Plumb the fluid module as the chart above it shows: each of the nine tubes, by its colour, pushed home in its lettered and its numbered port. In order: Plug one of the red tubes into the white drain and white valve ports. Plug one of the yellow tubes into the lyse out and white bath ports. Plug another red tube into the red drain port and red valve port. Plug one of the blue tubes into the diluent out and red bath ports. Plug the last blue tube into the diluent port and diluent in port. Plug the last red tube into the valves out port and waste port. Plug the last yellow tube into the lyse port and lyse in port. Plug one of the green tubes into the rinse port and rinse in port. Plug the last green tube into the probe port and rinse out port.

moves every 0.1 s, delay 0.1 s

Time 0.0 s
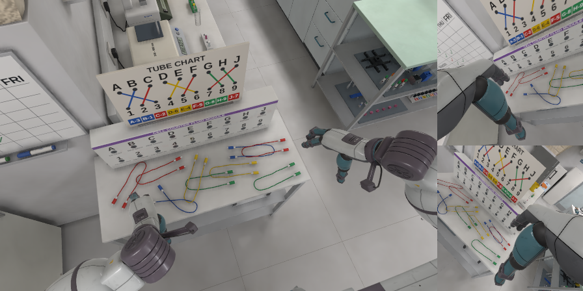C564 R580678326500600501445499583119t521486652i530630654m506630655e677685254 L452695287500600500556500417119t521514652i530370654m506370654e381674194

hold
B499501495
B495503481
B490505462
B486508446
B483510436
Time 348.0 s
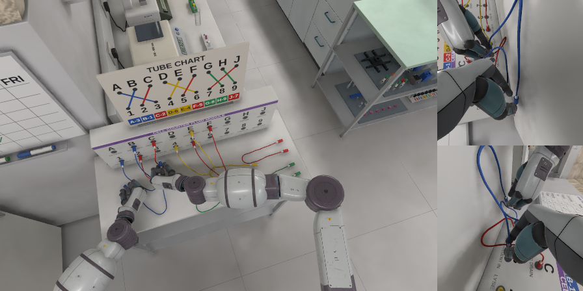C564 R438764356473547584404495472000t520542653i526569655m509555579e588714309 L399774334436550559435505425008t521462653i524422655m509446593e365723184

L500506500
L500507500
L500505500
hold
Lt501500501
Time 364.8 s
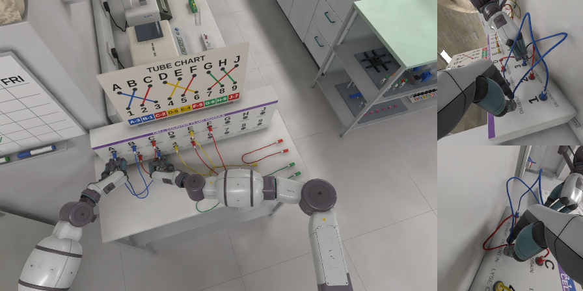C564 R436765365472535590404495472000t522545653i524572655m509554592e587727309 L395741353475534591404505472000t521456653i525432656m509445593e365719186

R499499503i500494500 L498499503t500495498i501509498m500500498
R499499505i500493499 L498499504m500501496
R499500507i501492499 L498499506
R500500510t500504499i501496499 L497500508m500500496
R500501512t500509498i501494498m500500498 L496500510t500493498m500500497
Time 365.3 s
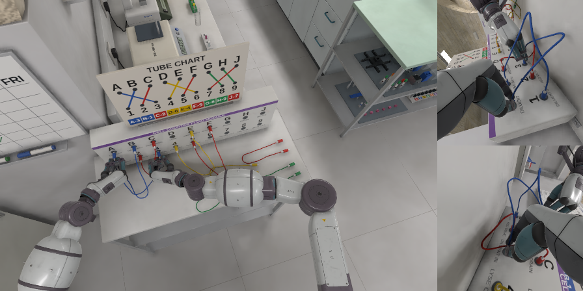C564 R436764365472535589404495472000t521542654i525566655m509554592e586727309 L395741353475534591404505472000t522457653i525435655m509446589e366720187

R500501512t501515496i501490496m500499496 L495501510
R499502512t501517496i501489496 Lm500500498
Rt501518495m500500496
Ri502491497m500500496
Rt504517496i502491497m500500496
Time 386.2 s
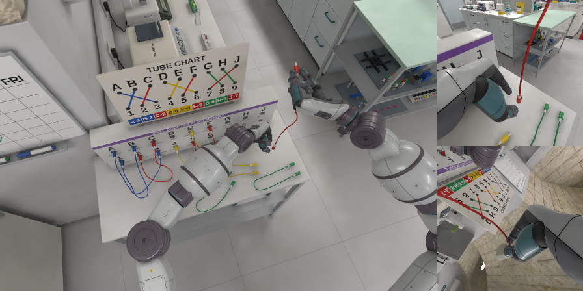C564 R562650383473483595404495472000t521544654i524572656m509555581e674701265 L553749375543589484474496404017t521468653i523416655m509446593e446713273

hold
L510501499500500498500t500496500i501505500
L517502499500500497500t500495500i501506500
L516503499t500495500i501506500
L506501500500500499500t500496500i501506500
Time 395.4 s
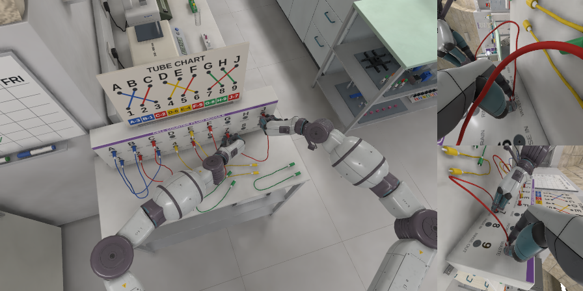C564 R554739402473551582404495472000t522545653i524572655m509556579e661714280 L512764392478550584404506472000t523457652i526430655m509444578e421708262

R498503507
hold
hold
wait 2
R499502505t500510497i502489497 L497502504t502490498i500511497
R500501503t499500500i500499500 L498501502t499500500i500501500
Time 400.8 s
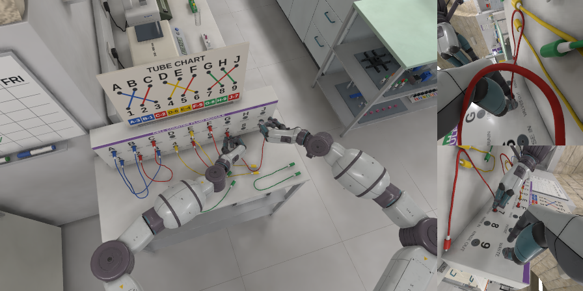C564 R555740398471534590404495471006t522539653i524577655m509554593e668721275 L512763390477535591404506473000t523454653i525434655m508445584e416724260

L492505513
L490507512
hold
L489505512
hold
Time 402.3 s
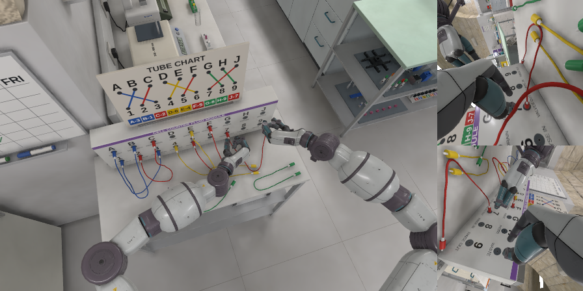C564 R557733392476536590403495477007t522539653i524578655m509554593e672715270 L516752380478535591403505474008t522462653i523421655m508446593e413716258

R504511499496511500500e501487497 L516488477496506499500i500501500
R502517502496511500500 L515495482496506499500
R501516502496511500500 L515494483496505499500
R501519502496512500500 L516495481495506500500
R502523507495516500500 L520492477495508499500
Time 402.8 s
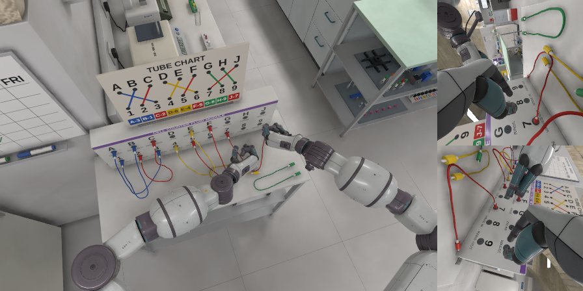C564 R559739391494542590400494496007t522539653i524578655m509554593e672709269 L525747369487541590402505483008t521462653i523422655m508446593e412705255

R501532512494519500500 L524493472494510499500e505467495
R499539520495518500500 L522499474493509499500e505473496
R497543526496514500500 L517503481495507499500e506483499
R497543525498509500500 L510508490497504499500e502495500
R498538517 L504504497499502500500e501497500
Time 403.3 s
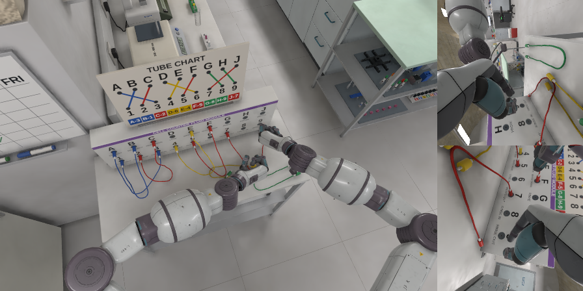C564 R560759401519550585403494525007t522539653i524578655m509554593e663721279 L535746357500549587400505497008t521462653i523422655m508446593e414694254

R501526508 L501502499499501500500
R501511502
hold
hold
hold
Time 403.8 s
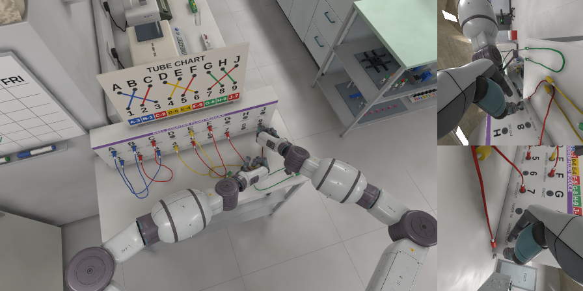C564 R561766403520550585403495526007t522539653i524578655m509554593e662725280 L536747356501550587400505498008t521462653i523422655m508446593e414693254

R500500501
hold
R500502500
R500505500
R500507500
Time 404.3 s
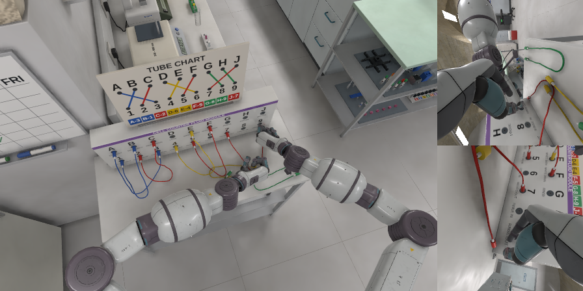C564 R561766403520550585403495526007t522539653i524578655m509554593e662725280 L536747357501550587400505498008t521462653i523422655m508446593e414693254

R500507500
R499507500499500500500
R499506500
R500506501
R500506500
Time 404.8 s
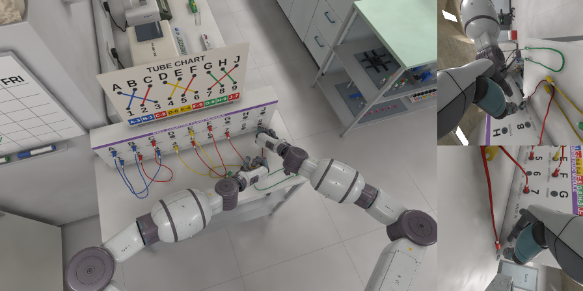C564 R560770403520550584403495526007t522539653i524578655m509554593e662726281 L536747357501550587400505498008t521462653i523422655m508446593e414693254

R500506500
R500506500500501500500
R500506501
R500506500
R500506500
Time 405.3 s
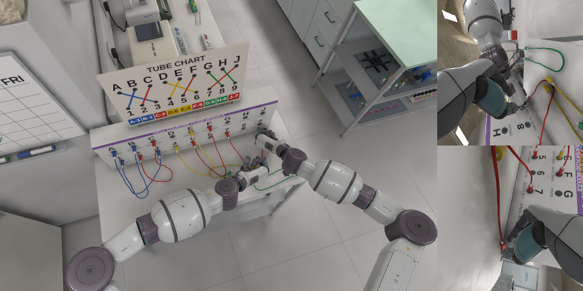C564 R560773403520551584404495526007t522539653i524578655m509554593e661728281 L536747357501550587400505498008t521462653i523422655m508446593e414693254

R500506500
R500506500
R500506500
R500506500
R500505500
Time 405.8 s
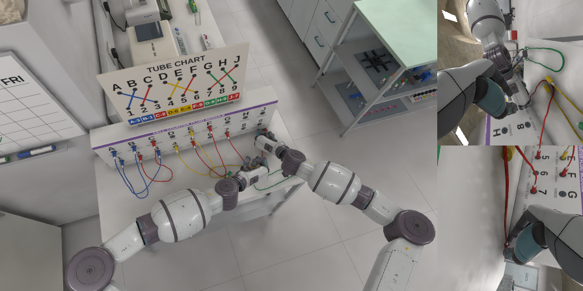C564 R560776403520550584404495526007t522539653i524578655m509554593e661730281 L536747357501550587400505498008t521462653i523422655m508446593e414693254

R500504500
Rt501499501
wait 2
Rt501502500i500496500
Rt501506500i501494500
Ri501493500
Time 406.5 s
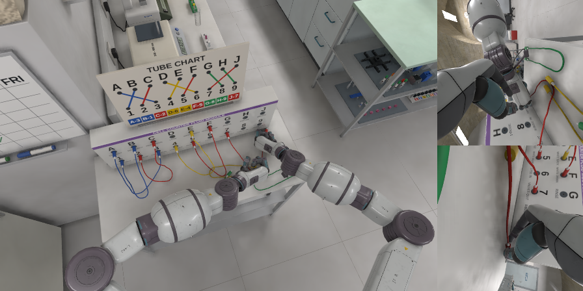C564 R560776403520550584404495526005t521540653i523577656m509554593e661730281 L536747357501550587400505498008t521462653i523422655m508446593e414693254

Rt501506500i501492500
Ri501491499
Rt501504499i501493498m500500499
Rt501509497i502490496m500500496
Rt502513495i503486494
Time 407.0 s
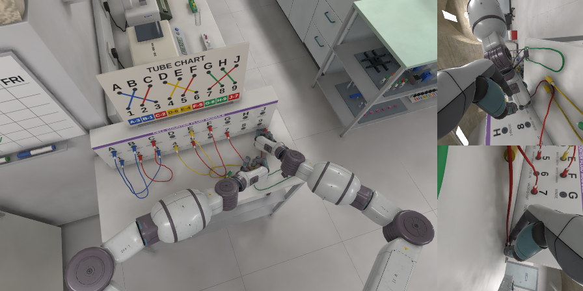C564 R560776403520550584404494526000t521544654i524573656m509555592e661731281 L536747357501550587400505498008t521462653i523422655m508446593e414693254

Rm500500496
Rt501512496i502485495m500500496
Rm500500496
Rm500500496
hold
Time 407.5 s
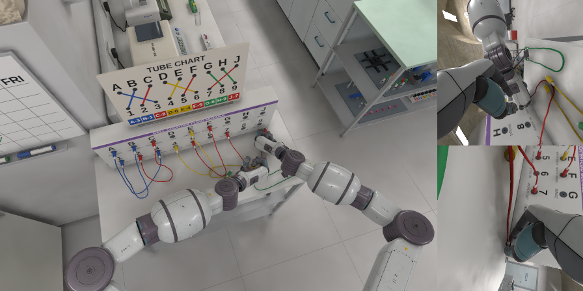C564 R560776403520550584404494526000t521545653i524573655m509555586e661731281 L536747357501550587400505498008t521462653i523422655m508446593e414693254

R502498499t502515496i503482495m500500496
R503486494500499499500t502516495i503481494m500500496 L499500500500499500500
R504470488500496499500t502516495i503482494 L498500500500498500500
R503455480500490500500t502512497i502488496m500501497 L497500498500495500500
R503452476499485500500t502511497 L495499497500493500500
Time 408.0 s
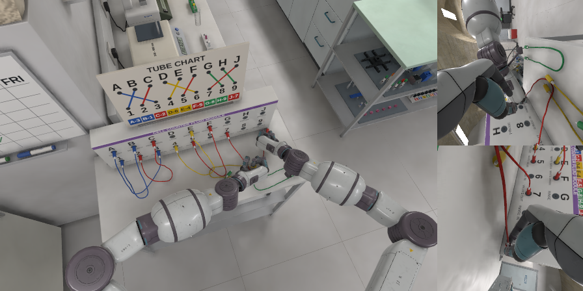C564 R561769400517550585403495523000t521544653i524572656m509555580e663728279 L535747357499550587400505496008t521462653i523422655m508446593e414694254

R502462479499485500500t502513496i502487496 L495499497500493500500
R501473485499486500500t502516495i502485495 L495500499500494500500
R500481488499487500500t502517494i503484494 L495501499500494500500
R501480490499488500500t502518494i503483494 L495501499500494500500
R500480490499488500500 L496499498500494500500
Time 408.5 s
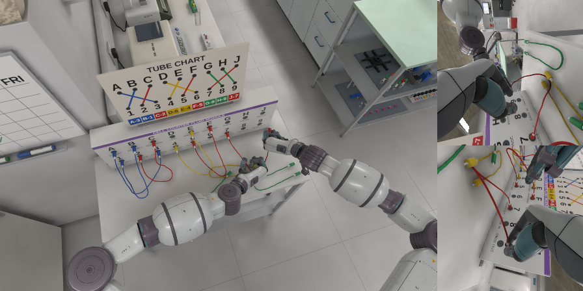C564 R561752390495551586400496496000t521544653i524572655m509556579e672712270 L532747356488550586402505483008t521462653i523422655m508446593e413698254

R498478494500488501500 L496499498500494500500
R497479499500488501500 L496500499500494501500
R496479502500487500500e498517505 L496501499500494500500e502501502
R494482506499488500500e494518509 L496501500500495500500e502502502
R492488516500492500500e486513516 L497500499500497500500
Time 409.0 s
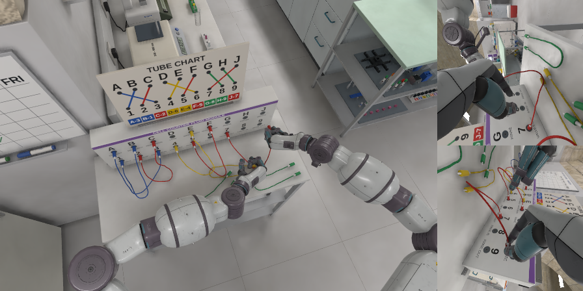C564 R558741389476551583403495475000t521544653i524572655m509556579e672715271 L529747355480550584404505473008t521462653i523422655m508446593e413699255

R491493522500496500500e484505516 L499500499500498500500
R494497516t503516495i503484494 L499500500
R498499506t502511497i501489497
hold
Rt502509498i501491498
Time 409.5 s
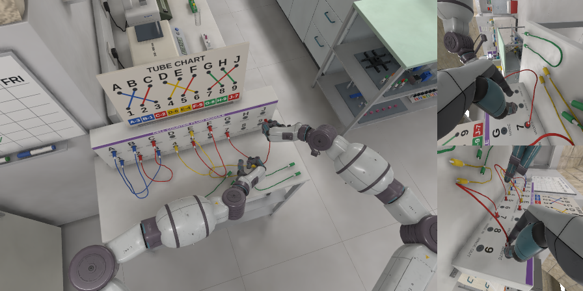C564 R556739395473551582404495472000t521544653i524572656m509556579e667717275 L529747355478550584404505472008t521462653i523422655m508446593e414699255

hold
hold
Ri501491497
L500499500
hold
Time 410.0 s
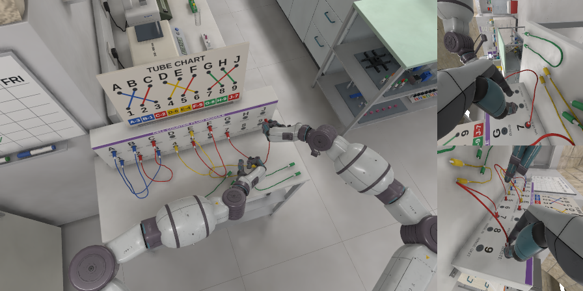C564 R556739395473551582404495472000t521544654i524572656m509556579e667717275 L529747355478550584404505472008t521462653i523422655m508446593e414699255

hold
hold
R499500505501500501500t501510497i502490497
R497500510502500501500t501511497i502489497
R497500512
R497500512
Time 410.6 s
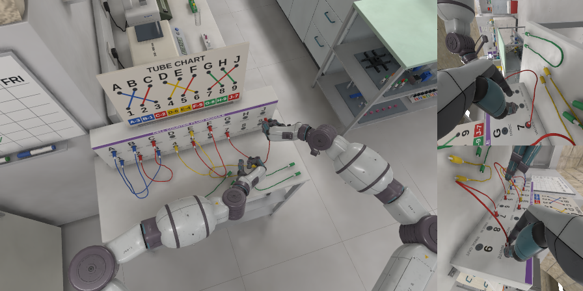C564 R555739397473549583404495472000t521544654i524572656m509556579e665718277 L529747355478550584404505472008t521462653i523422655m508446593e414699255

R498500509
R498500506
R498500504
R496500503 L500500500
R497500503
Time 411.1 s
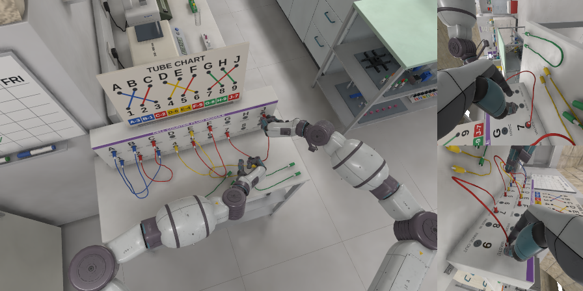C564 R554739401473549583404495472000t521544654i524572656m509556579e663718279 L529747355478550584404505472008t521462653i523422655m508446593e414699255

R499500504t502513496i502487496
Rt502515495i502485495
R500501503t502517494i503483494
Rt502519494i503480493
Rt502521493i503479492
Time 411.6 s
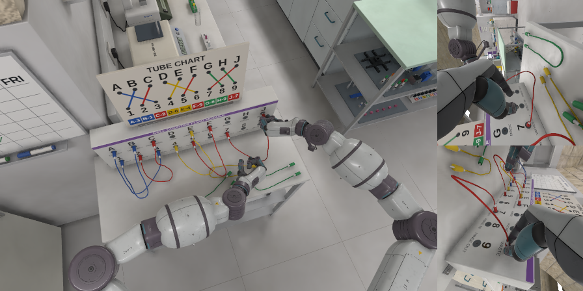C564 R554739401473549583404495472000t522545653i525572656m509556579e663718280 L529747354478550584404505472008t521462653i523422655m508446593e414699255

Rt502522492i503478491
hold
R499501503
R499501504
R499501505
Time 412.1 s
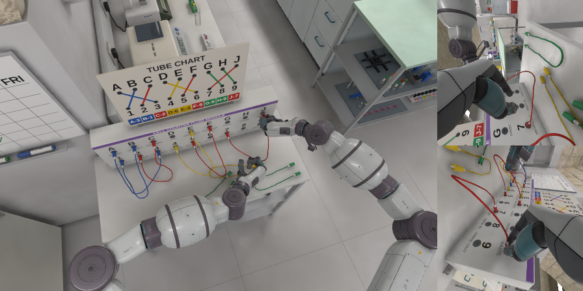C564 R554739402473549583404495472000t522545653i524572655m509556579e662718280 L529747355478550584404505472008t521462653i523422655m508446593e414699255

R499501506
hold
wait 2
R499502505
R499502506
hold
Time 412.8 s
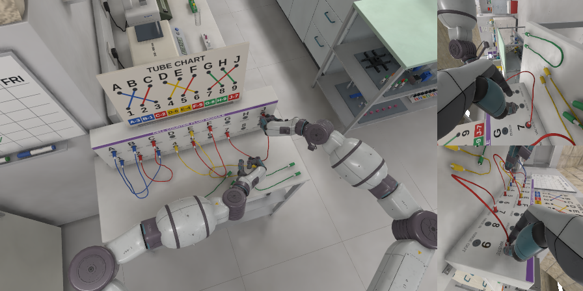C564 R554739402473549583404495472000t522545653i524572655m509556579e662719280 L529747354478550584404505472008t521462653i523422655m508446593e414699255

R499502506
hold
hold
R499503507
hold
R499503507
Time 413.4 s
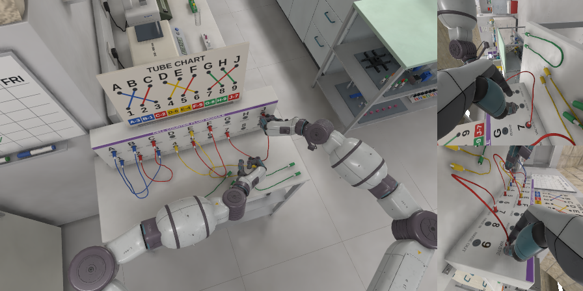C564 R554739402473549583404495471000t522545653i524572655m509556579e662719280 L529746354478550584404505472008t521462653i523422655m508446593e414699255

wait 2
R499502505t501511497i502489497
R500501503t499500500i500499500
R500501502t500499500i500501500
R500501501501500501500
R500503496504500502500t500498500i499502500m500500502e506501495
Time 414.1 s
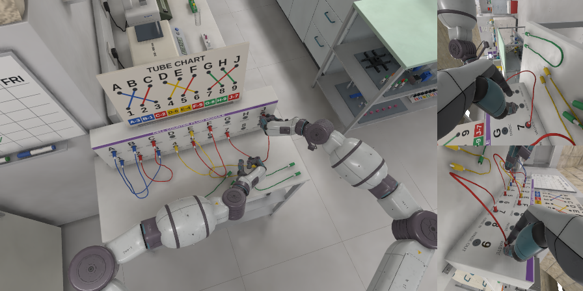C564 R554739402473549583404495472000t522544653i524572656m509556579e662719280 L528747355478550584404505472008t521462653i523422655m508446593e414699255

R502504492508501503500t500495500i499505500
R503505490511501503500m500499508
R503506491511501503500m500499505
R501504495507500502500m499499508
Rt500499500m499500507
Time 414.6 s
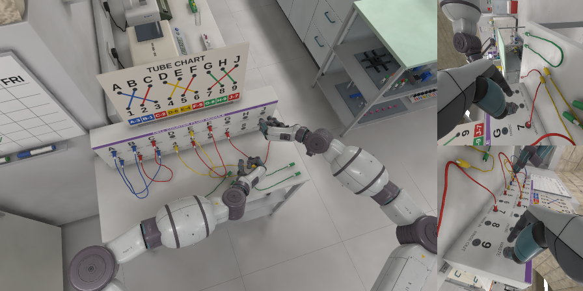C564 R555740399472537589404495472006t522540653i523577655m509555585e667722276 L529747354478550584404505472008t521462653i523422655m508446593e414699255

Rm500500506
hold
Rm500500502
Rt500499500
hold
R501500499
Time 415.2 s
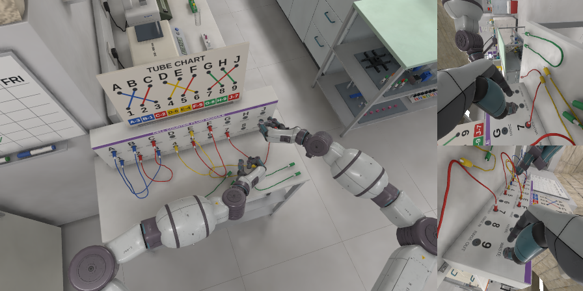C564 R555741399472534590404495472007t522539653i523578655m508554593e668723275 L529747355478550584404505472008t521462653i523422655m508446593e414699255

R502497497
R505486490500501500500 L500500502
R507476483500503500500 L499500504500501500500
R508481486499506500500 L499499508500503500500
R507495494497509500500e506474493 L498499511500504500500
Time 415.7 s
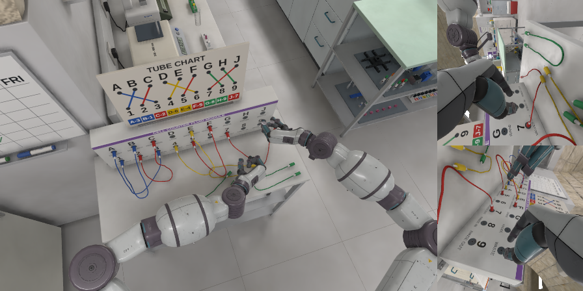C564 R557735395474534590403495475007t522538653i523578655m508554593e671720272 L528747356479550584404505473008t521462653i523422655m508446593e414699255

R506505500497510500500e501473495 L497500514500504500500
R507507501497510500500e501478496 L497501515500504500500
R506507500497510500500 L498500515500504500500
R506511502497511500500 L498501515500504500500
R505513506497512501500 L498499517500504500500
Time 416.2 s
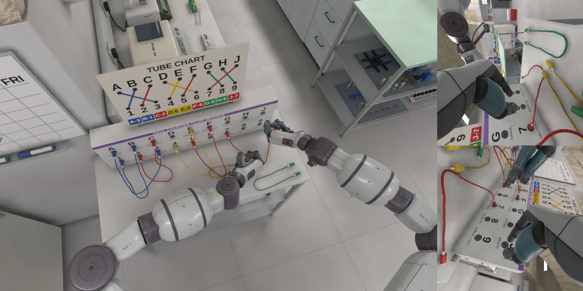C564 R561738394492539592400494494007t522538653i523578655m508554593e672709269 L528747364485550585402505480008t521462653i523422655m508446593e414697255

R505517508497513501500 L498501517500505500500
R506517509497514500500 L498501519500505500500
R508523511496518500500 L496501524500506500500
R510529515494522500500e485518516 L495499530500508500500
R510537517495522501500e483517517 L495500530500509500500
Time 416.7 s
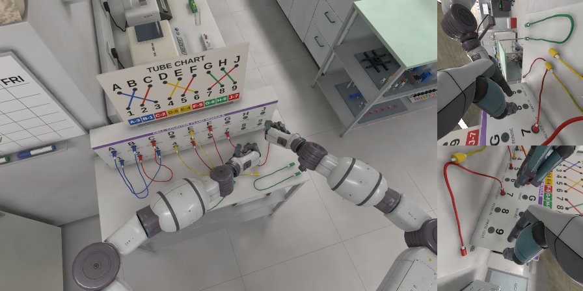C564 R566749399517546587403494523007t522538653i523578655m508554593e668719275 L527747375494550586401505490008t521462653i523422655m508446593e419692257

R510541517496519501500 L496500526500507499500
R508540513497513500500 L498500516500504499500
R505532508 L499500508500502500500
R502518504
R501507501
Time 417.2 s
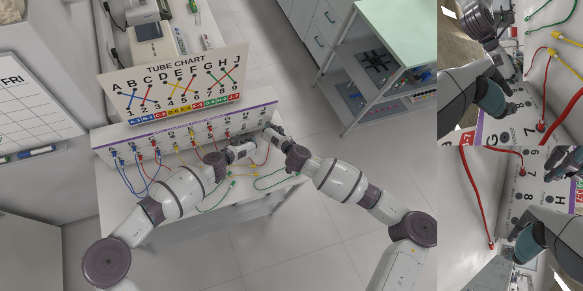C564 R571766405533550580409494541007t522538653i523578655m508554593e663726279 L526747383501550587400505498008t521462653i523422655m508446593e426684258

hold
hold
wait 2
R500501500
R500503499
R500505499
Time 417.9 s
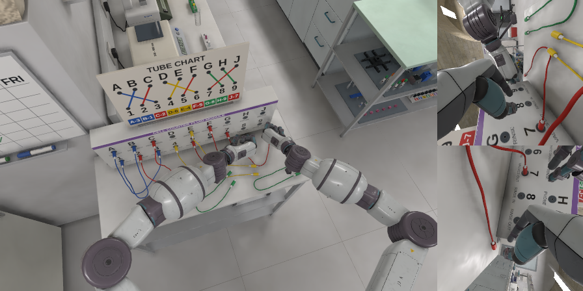C564 R571766405533550580409495541007t522538653i523578655m508554593e663727279 L526747383501550587400505498008t521462653i523422655m508446593e426684258

R500506500
R500506500
R500507500
R500507499
R500507499
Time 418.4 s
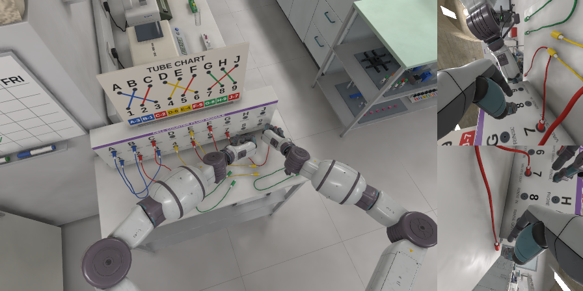C564 R571769405533550580409494541007t522538653i523578655m508554593e663728279 L526747383501550587400505498008t521462653i523422655m508446593e426684258

R500506499
R500506500
R500506500
R499506500
R499506500
